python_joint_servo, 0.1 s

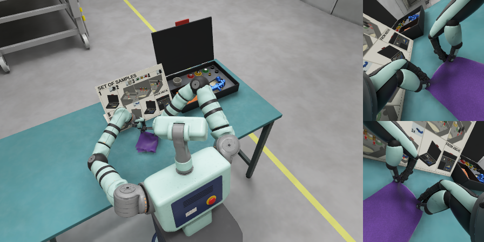R joints 129 38 -124 116 86 -66 172, 502 -68 32, 5 26 -96, 80 -59 -12, 0, tips 13 34 104, 18 46 105, 3 47 105. L joints 78 28 -49 71 108 -86 17, 565 -15 33, -26 -1 -97, -44 89 11, 0, tips 12 -36 104, 17 -45 105, 4 -44 105. Torso joints 186. Base. Camera -364 270 1180, 57 -34 -75, -51 -86 0
right.servo_j([2.254, 0.660, -2.171, 2.024, 1.500, -1.151, 2.999])
right.gripper.move(0.000)
right.move_thumb(0.013, 0.034, 0.104)
right.move_index(0.018, 0.046, 0.105)
right.move_middle(0.003, 0.047, 0.105)
left.servo_j([1.356, 0.488, -0.855, 1.247, 1.886, -1.502, 0.293])
left.gripper.move(0.000)
left.move_thumb(0.012, -0.036, 0.104)
left.move_index(0.017, -0.045, 0.105)
left.move_middle(0.004, -0.044, 0.105)
torso.move(0.186)
base.move(0.000, 0.000, 0.000)

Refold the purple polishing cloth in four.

right.servo_j([2.232, 0.671, -2.181, 2.014, 1.472, -1.142, 2.991])
right.move_thumb(0.013, 0.040, 0.101)
right.move_index(0.017, 0.040, 0.103)
right.move_middle(0.003, 0.044, 0.104)
left.servo_j([1.361, 0.458, -0.860, 1.202, 1.867, -1.488, 0.268])
left.move_thumb(0.014, -0.047, 0.099)
left.move_index(0.017, -0.036, 0.101)
left.move_middle(0.004, -0.041, 0.103)
